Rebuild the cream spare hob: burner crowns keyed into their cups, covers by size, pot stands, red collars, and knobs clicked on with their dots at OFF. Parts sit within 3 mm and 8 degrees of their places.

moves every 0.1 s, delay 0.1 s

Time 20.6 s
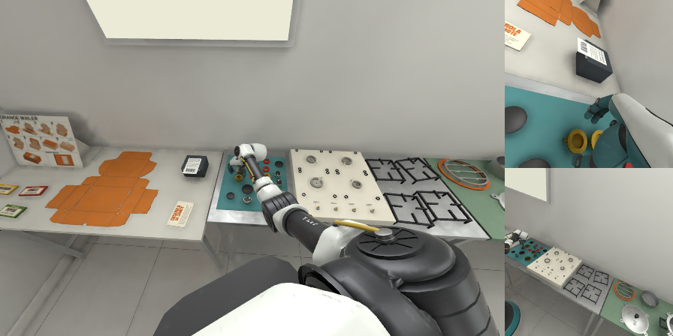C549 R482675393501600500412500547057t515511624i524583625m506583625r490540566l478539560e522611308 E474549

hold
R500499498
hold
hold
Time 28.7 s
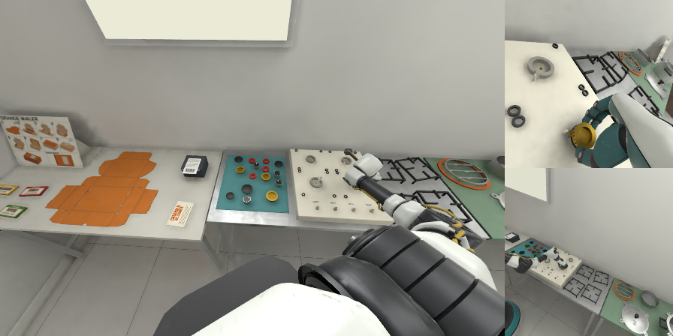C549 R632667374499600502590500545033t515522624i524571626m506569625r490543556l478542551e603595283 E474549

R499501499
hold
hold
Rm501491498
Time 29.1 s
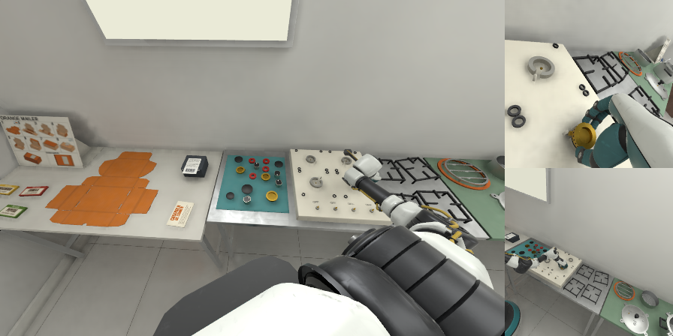C549 R632667374499600503590500545033t515521624i524571626m506569624r490543556l478542551e602596283 E474549

hold
Rt501519495i498490497m500493498
R498500499t500507499i499496499m500497499
R498499499t500499500i500501500m499501500
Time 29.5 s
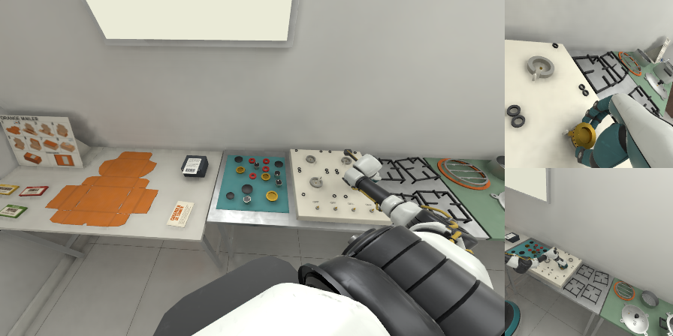C549 R632667374499600503590500545034t514521624i524571625m506569624r490543556l478542551e602596283 E474549

Rt500497500i500503500m500503500
Rt500496500i500505500m500505500
Rt500486499i500516499m500516500r500499502l500499501
R498496499t501482500i500519500m500521501r500498506l501498505
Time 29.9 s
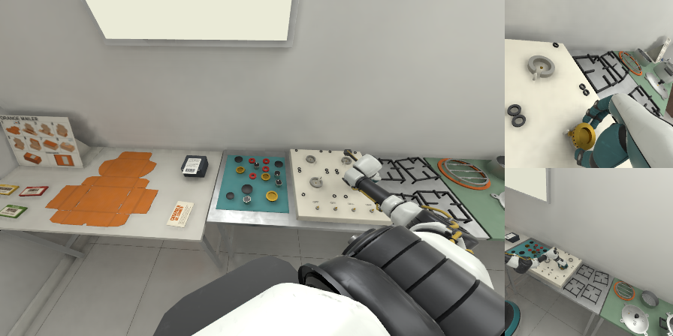C549 R632668374499600502590500544042t514517624i524575625m506573624r490543556l478542551e602596283 E474549

R497494499t501486500m500517501r500499505l500498504
R495492499m500508500r500499503l501498506
R485489498500501500500t500499500i500501500r500498504
R472486497l501499504
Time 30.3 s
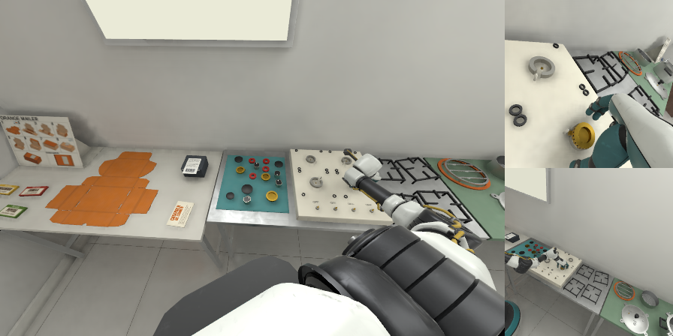C549 R630666373499600502590500544076t515501624i524592625m506592625r490541562l479539557e604594282 E474549

R457485495499502500500
R446487495499503500500r500500502
R435490494499504500500
R429494494499504500500r500501501
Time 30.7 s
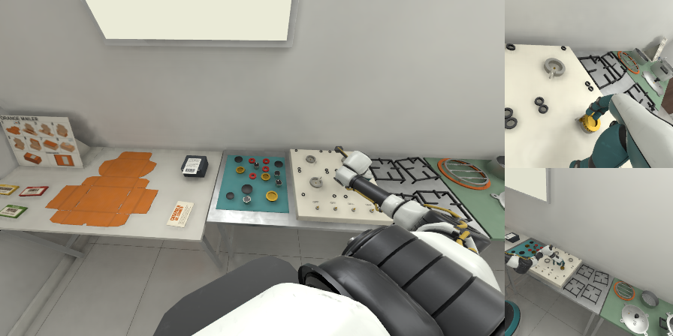C549 R611661372499600502591500541075t515502624i524592625m506592625r490539565l479539559e602597281 E474549

R425496493499504500500r500501501
R423499494499504500500
R423501494499504500500
R423503494499504500500
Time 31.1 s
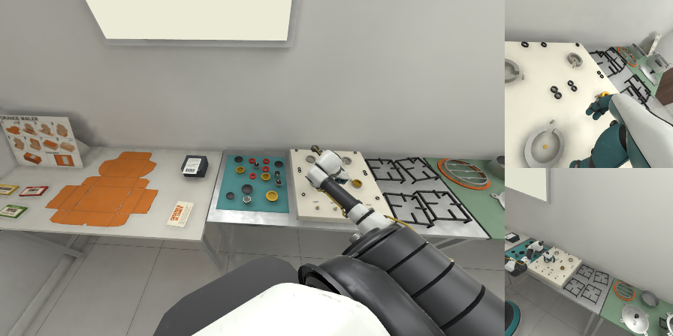C549 R583661369499600501593500536075t515502624i524592625m506592625r490540566l479539559e581617281 E474549

R424505493499504500500
R424507493499504500500
R425511493499504500500
R427514493500504500500
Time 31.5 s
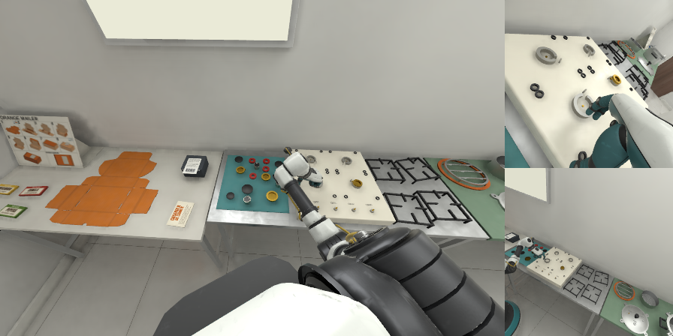C549 R555664366500600500595500531075t515502624i524592625m506592625r490540566l479539559e550628281 E474549

R433518494500504500500
R441520495500503500500
R454520496500502500500
R466519496500502500500
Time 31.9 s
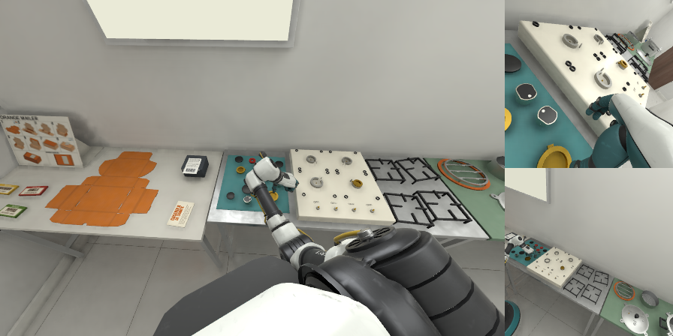C549 R534671364500600500596500527075t515502624i524592625m506592625r490540566l479539559e529629280 E474549

R479513497
R490507498
hold
hold
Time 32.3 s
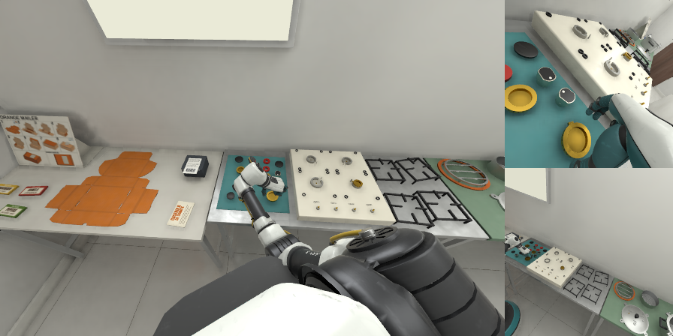C549 R526676364500600500597500525075t515502624i524592625m506592625r490540566l479539559e525628280 E474549

hold
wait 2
R500499498
hold
hold
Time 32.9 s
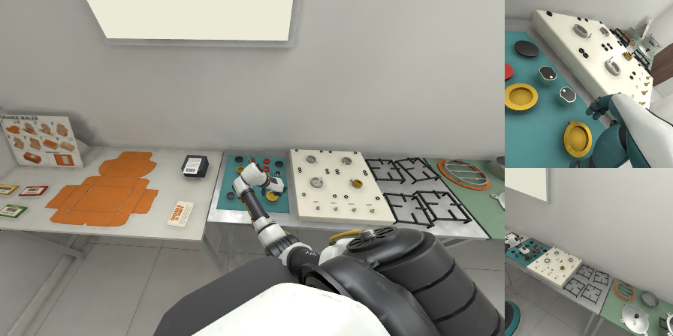C549 R527676363500600500597500525075t515502624i524592625m506592625r490540566l479539559e525628280 E474549

hold
R500503499
R500507499
R500510499
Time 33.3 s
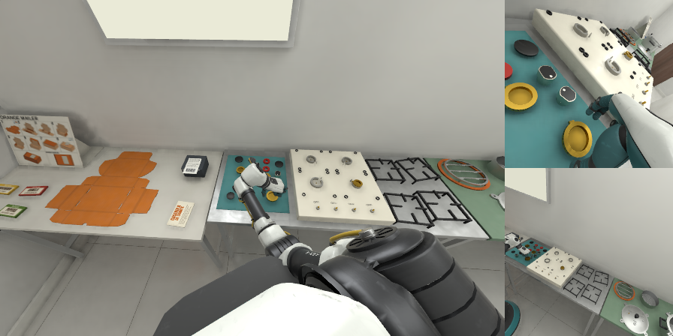C549 R527677363500600500597500525075t515502624i524592625m506592625r490540566l479539559e525628280 E474549

R500510499
R500510499
R499509499
R499506499
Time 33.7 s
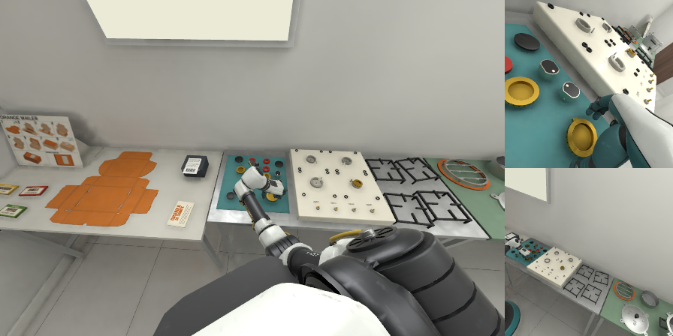C549 R527682363500600500597500525075t515502624i524592625m506592625r490540566l479539559e525628280 E474549

R499503500500500500500
hold
hold
R500499499
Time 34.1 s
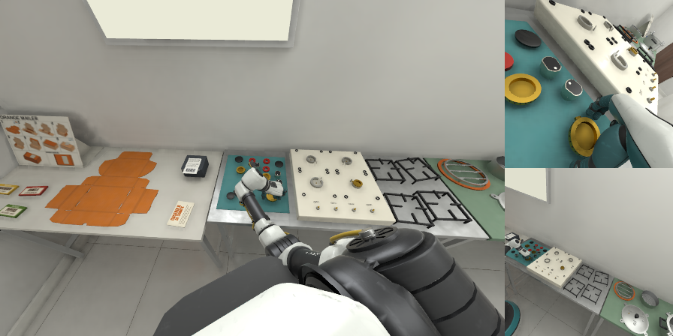C549 R527683364500600500597500525075t515502624i524592625m506592625r490540566l479539559e525628280 E474549

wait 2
R499498499t500505500i500495500m500495500
R499497499
Rt500505500i500495500m500495500
Rt500505500i500495500m500495500
Rt500505500i500495500m500495500
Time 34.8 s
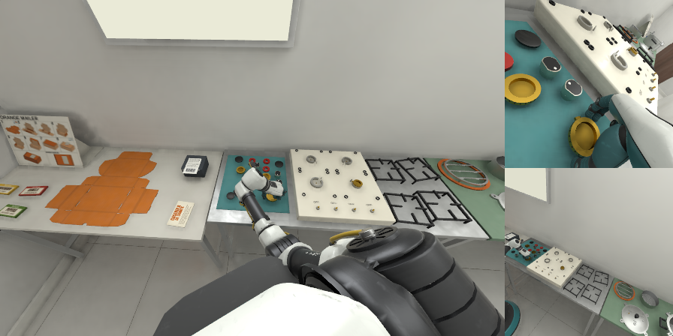C549 R527683363500600500597500525065t515506624i524587625m506587625r490540566l479539559e525628280 E474549

Rt500505500i500495500m500495500
Rt500504500i500495500m500495500
Rt500504500i500495500m501495500
Rt500501500i500499500m501500500
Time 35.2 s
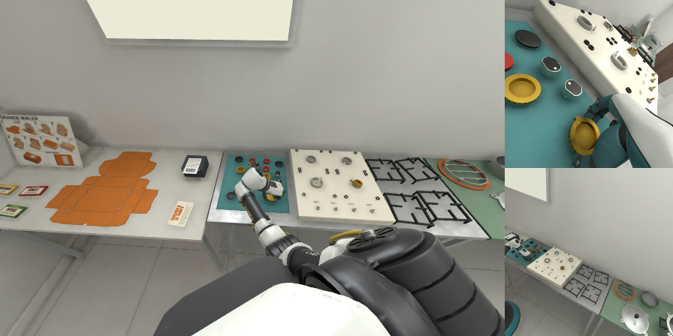C549 R527683363500600500597500525055t515511624i524581625m506582625r490540566l479539559e525628280 E474549

Rt500509499i499496499m500496499r500500499l500501499
R499498499t501519498i499492499m500493498r500500497l500500498
R500496499t501524497i499489499m499489498l501500497
R501494499i499489499r500500497l501500497
R503490500t502524496i499486499m500487498r500500497
R509482502500502500500t502523496r500500497l500500498
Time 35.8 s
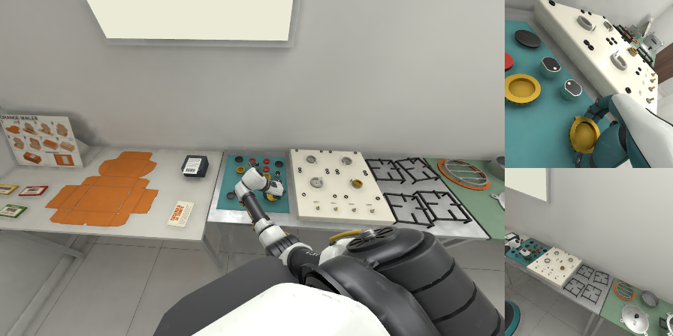C549 R527682363500600500597500525052t515514625i524581625m506581625r490540563l479539556e525628280 E474549

R518474504500503500500r500500497l500500498
R529465506500505499500r500500497l500500498
R538463507500506499500
R549464510500508500500r500501497l500501498
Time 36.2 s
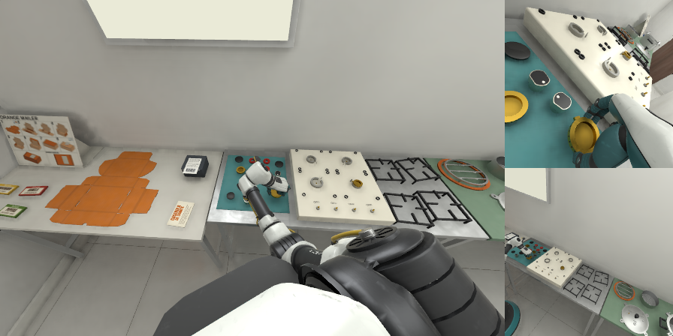C549 R535673365500600500598500521052t515513625i524581626m506580625r491540559l479539554e532628283 E474549

R557470512500509500500
R565476514500511500500
R568483515500511499500r499501499l500501499
R565490514500511499500
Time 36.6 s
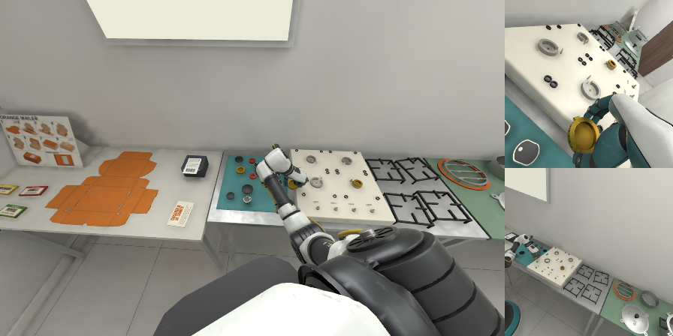C549 R557663371500600500600500508052t515513625i524581626m506580625r491541557l479540552e550624291 E474549

R559495512500510499500
R547499510500508500500r500502499l500501499
R535501507500505500500
R520502504500503500500
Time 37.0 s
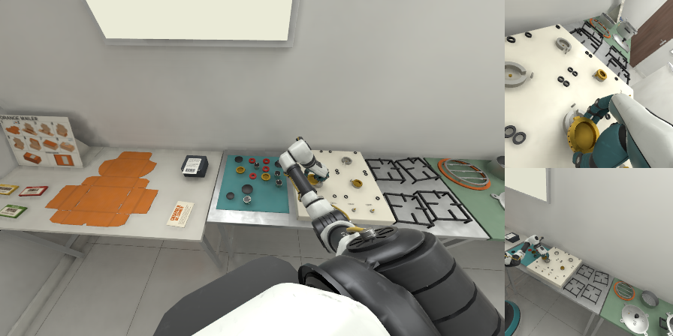C549 R580662376500600499600500495052t515513625i524581626m506580625r490543556l478542551e561618296 E474549

R510501501
hold
R500498499501500499500
hold
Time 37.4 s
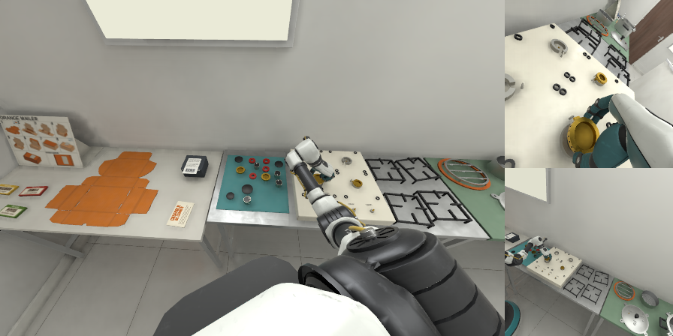C549 R583663376500600499600500494052t515513625i524581626m506580625r490543556l478542551e563617297 E474549

hold
hold
R499498498500501500500
R498499498501502500500
R498501498
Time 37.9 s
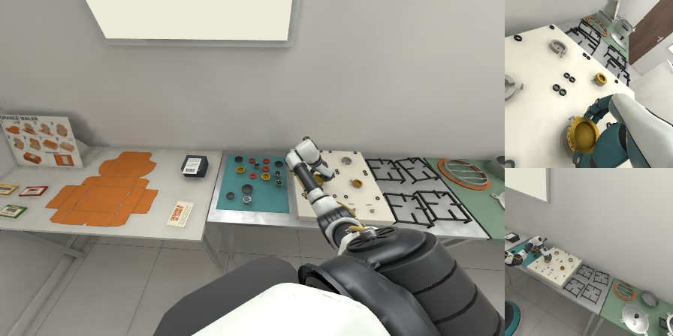C549 R582664376500600500600500493052t515513625i524581626m506580625r490543556l478542551e562618297 E474549

R499502498501501500500
R499502498501501500500
R499502499
R499502499
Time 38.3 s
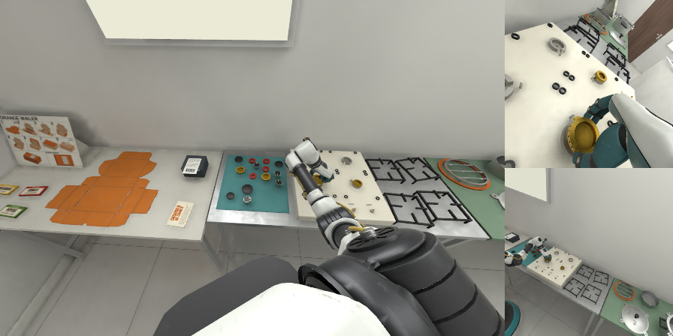C549 R582665376500600501600500492052t515513625i524581626m506580625r490543556l478542551e562618296 E474549

R500502499
R500501499
R500501499
R499501499
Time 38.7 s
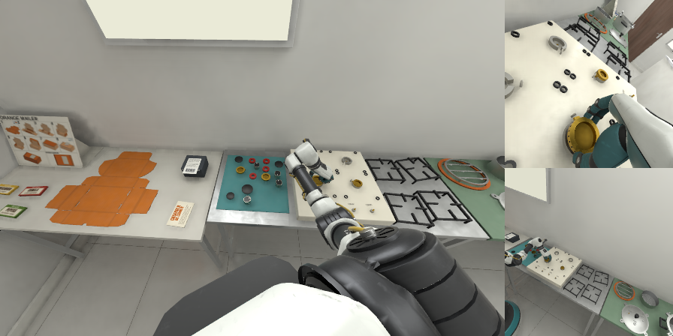C549 R582667376500600501600500491052t515513625i524581626m506580625r490543556l478542551e562618296 E474549

R499501499
R499501499t503524496i498487498
hold
hold
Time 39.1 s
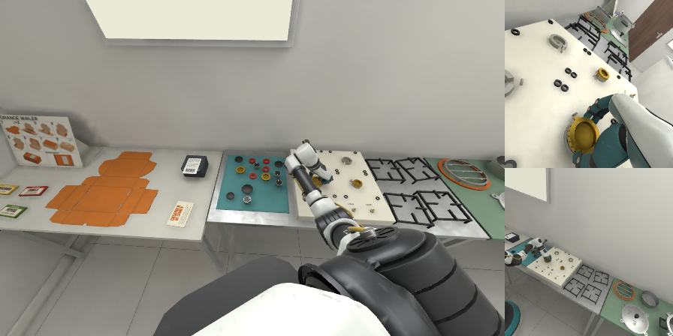C549 R582668376500600501600500491052t516513625i524581626m506580625r490543556l478542551e561618296 E474549

hold
Rt501512499i499493500m500494499
Rt499500500i501500500m500499500
Rt500498500i500502500m500502500
R499497499t500496500i500504500m500504500
Rt500490500i499510500m500510500r500499502l500499501
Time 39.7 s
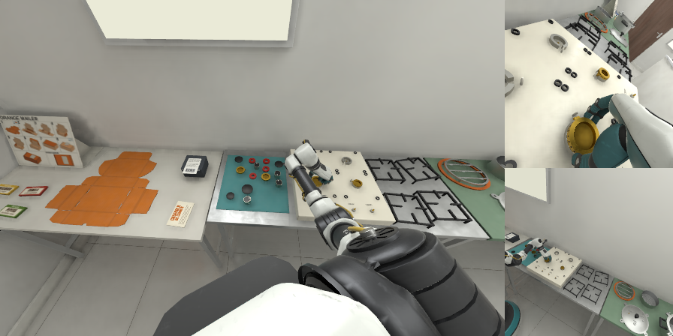C549 R582668376500600501600500491057t516511625i524583626m506582626r490543556l478542551e561618297 E474549

R499497499m500510500r500496504l501498505
R500495499t499494500i500505500m500506500r500499505l500499504
R499492499500499500500t499499499r500499503l501498504
R495489499500496500500r500501505l500499504
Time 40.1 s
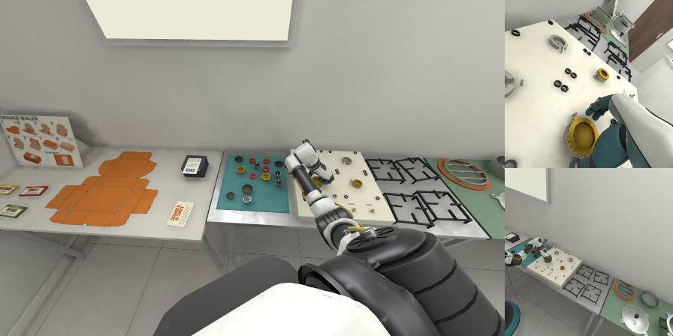C549 R582667376500600501600500492073t515502625i524591626m506591626r490541560l478540555e562618297 E474549

R489486500500491500500l501499504
R478483503500483499500
R468484505500476499500r500500502
R459487506500469500500l500500501
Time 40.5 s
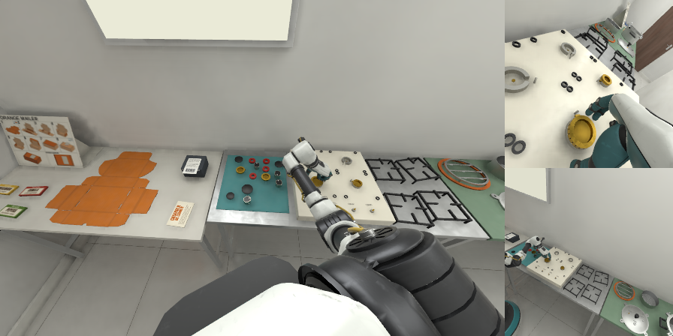C549 R573661378501600501599499516073t515503624i524591626m506591626r490541565l479539559e560620294 E474549

R454491507500465500500r500499501
R451494508500461500500r500499501
R449495509500459500500
R448496509500458500500
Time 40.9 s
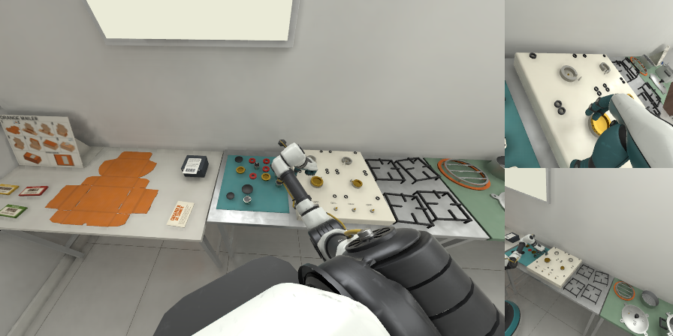C549 R555659381500600501577499563073t515503624i524591626m506591626r490540566l479539559e555625288 E474549

R447497509500459500500
R448498509501460500500
R450498508501461500500
R451498508500461500500
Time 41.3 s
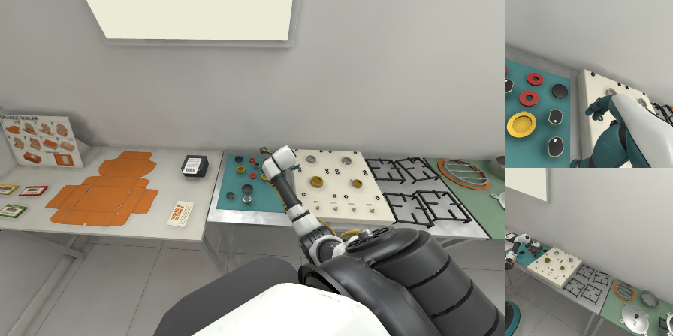C549 R537659384501600501540499592073t515503624i524591626m506591626r490540566l479539559e548627285 E474549

R449499509500460500500
R448500509500459501500
R447501509500458501500
R448501509500459501500
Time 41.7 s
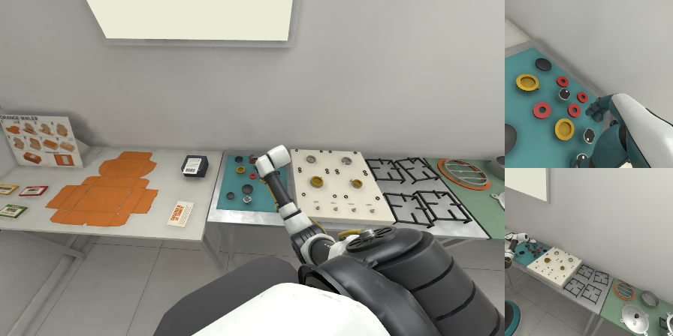C549 R518659388500600500487500599073t515503624i524591626m506591626r490540566l479539559e542626288 E474549

R450502509500461501500
R451503509500461501500
R453503508500462501500
R460502506500468500500
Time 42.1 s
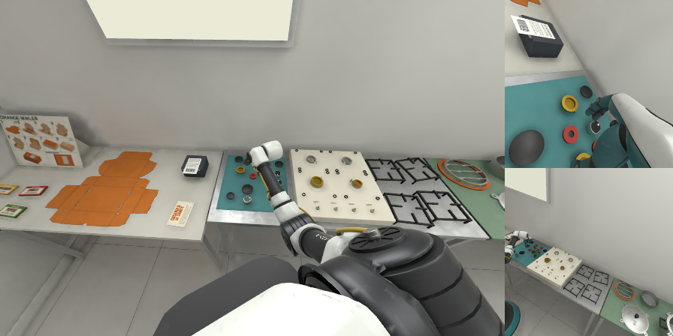C549 R499661392500600500440500580073t515503624i524591626m506591626r490540566l479539559e534621297 E474549

R469501504500476500500
R480500502500485501500
R490499500500492501500
R496499499
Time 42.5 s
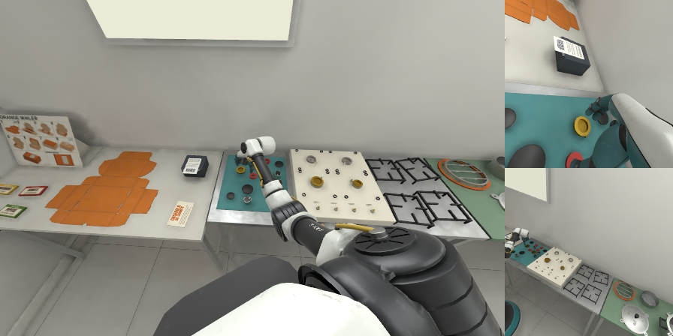C549 R491662393500600500422500563073t515503624i524591626m506591626r490540566l479539559e529617302 E474549

R499499499500499500500
hold
R500498499
hold
B500498503
B500491509
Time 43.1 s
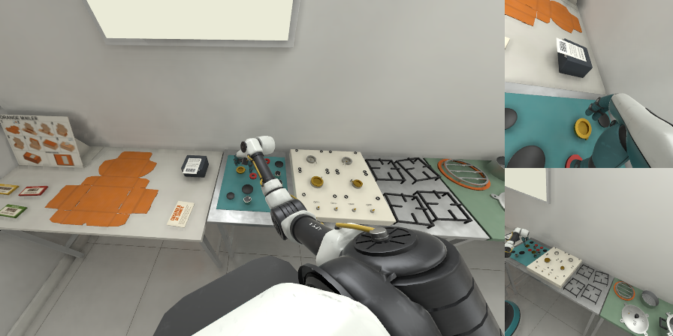C549 R490662393500600500422500563073t515503624i524591626m506591626r490540566l479539559e529617303 E474549

B500480518
B500470527
B500461534
B500455540
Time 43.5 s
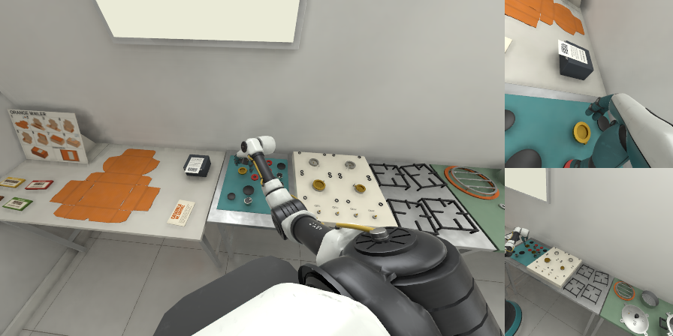C548 R491662394500600500422500563073t515503624i524591626m506591626r490540566l479539559e532617305 E474549

B500452543
B500452543
B501453541
B501458537
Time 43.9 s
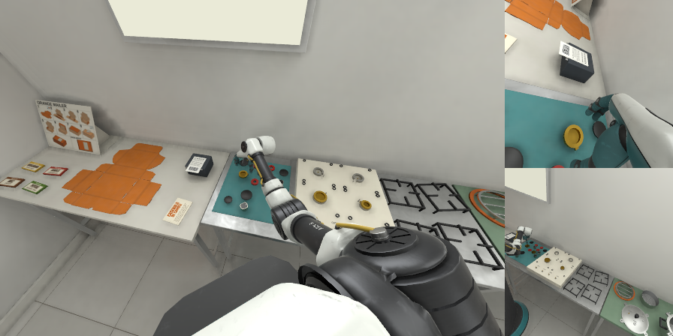C549 R490662393499600500422500563073t515503624i524591626m506591626r490540566l479539559e529617304 E474549

B500466531
B499475523
B500486513
hold
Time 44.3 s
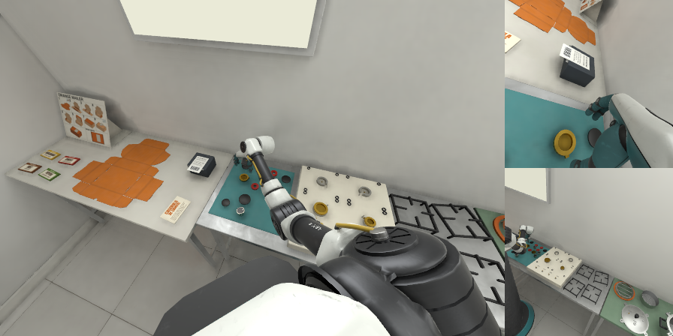C549 R489662392499600500422500563073t515503624i524591626m506591626r490540566l479539559e527617301 E474549

hold
hold
hold
hold
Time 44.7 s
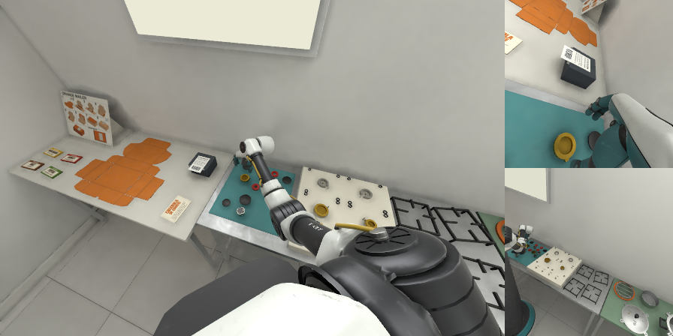C549 R490662393500600500422500563073t515503624i524591626m506591626r490540566l479539559e530617303 E474549

hold
hold
hold
hold
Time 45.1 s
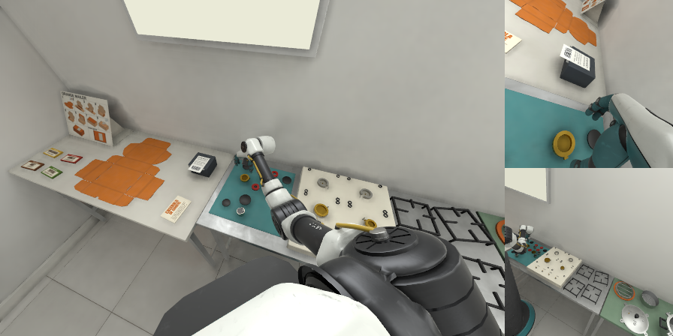C549 R490662393499600500422500563073t515503624i524591626m506591626r490540566l479539559e529617302 E474549

R499500498t500503501i500497500m500496500
R500503499
R500510499t500503500
R499515499t500504500i500501500
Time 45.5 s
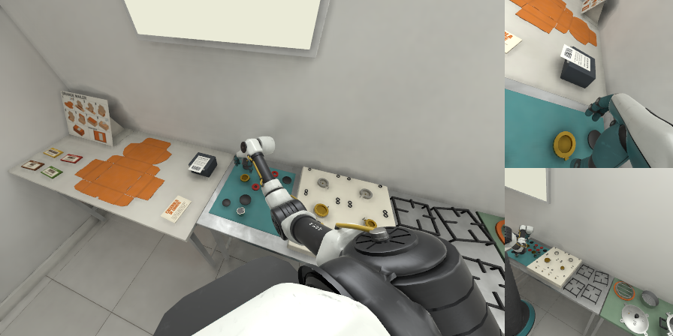C549 R491663393500600500422500563068t515505625i524588626m506588626r490540566l479539559e529617303 E474549

R498520498t500511500i499497500m500496499r500500498l500500498
R498521498500500499500t500503500i500500499m500498499r499500500l501500500
R498520498t500497500i500499500m500501500r500500501
R498516499r500500501l500500501
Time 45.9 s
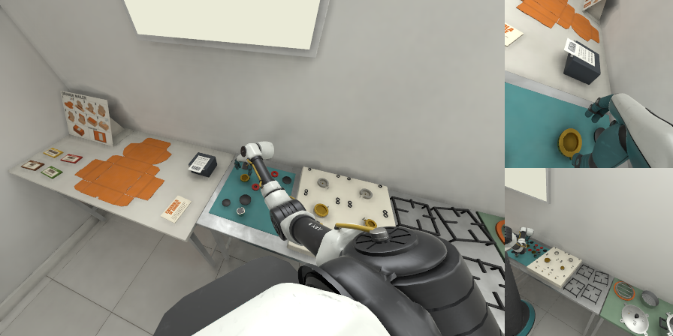C549 R490672393500600499422501563060t515511625i524587625m506585625r490540566l479539559e528616303 E474549

R499510499
R500504499
R500500499
hold
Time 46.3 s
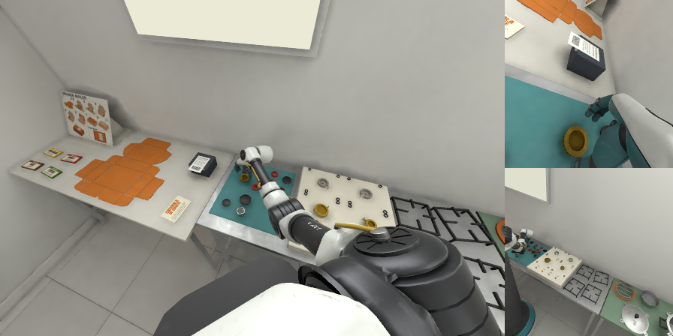C549 R490675393500600500422500563066t515506625i524588626m506587626r490540566l478539559e527616303 E474549

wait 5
R500498499
hold
hold
R501502498
R501507498
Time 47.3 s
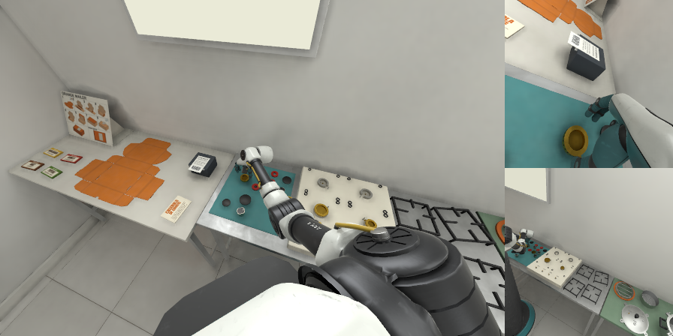C549 R490676393500600500422501563066t515506625i524588626m506587626r490540566l478539559e527616303 E474549

R501511497
R501511498501500500500
R500511498
R500510498
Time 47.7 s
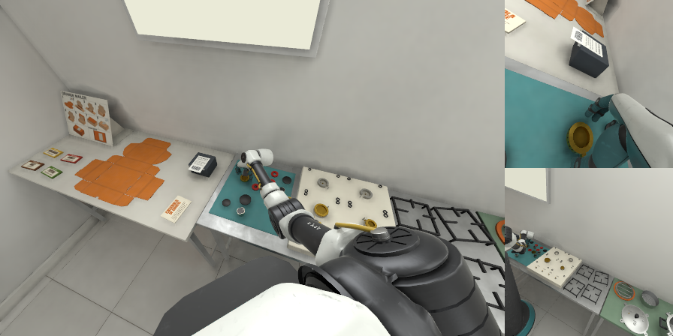C549 R491681393500600500422500563066t515506625i524588626m506587626r490540566l478539559e527616303 E474549

R499507499
R500504499
hold
hold
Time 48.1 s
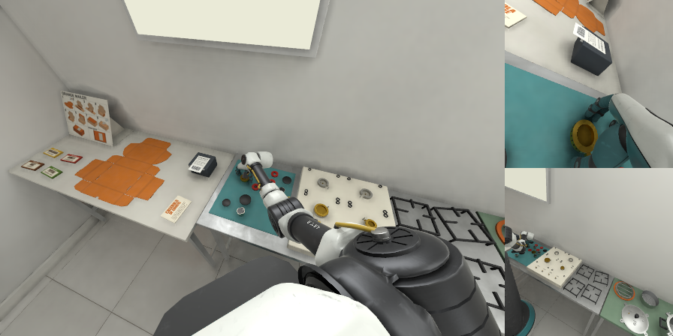C549 R491683393500600500422500563066t515506625i524588626m506587626r490540566l478539559e527615304 E474549

hold
Rt500505500i500497500m500495500
hold
Rm500495500
Rt500504500i500497500m500495500
